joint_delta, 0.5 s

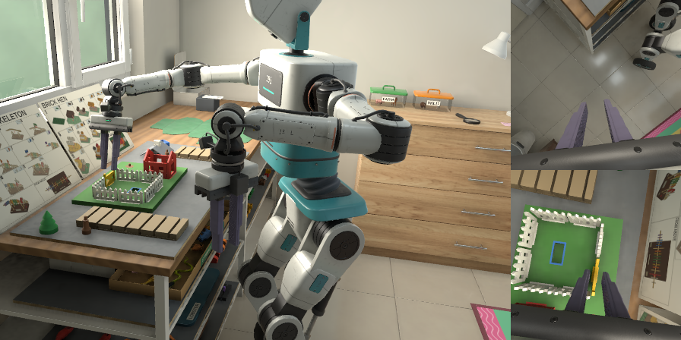R joints 80 39 -84 65 -87 75 -41, 607 -253 88, 11 23 -97, 90 -43 0, 24. L joints 77 85 -74 106 90 -94 -41, 380 460 160, 0 0 -100, -88 -47 1, 34. Torso joints 339. Base. Camera 598 1315 641, -29 -90 -34, -96 29 5

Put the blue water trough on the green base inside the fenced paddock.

R539630477631484513706500 L499500500500500501500500 B500500500
